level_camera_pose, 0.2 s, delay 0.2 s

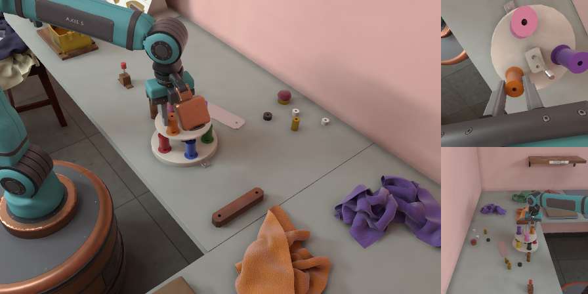R -107 683 826, 0 100 0, 90 0 44, 29. Base. Camera 817, 2 69 73, 100 -3 0
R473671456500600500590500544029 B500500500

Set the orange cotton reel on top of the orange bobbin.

R473671457500600500590500544048
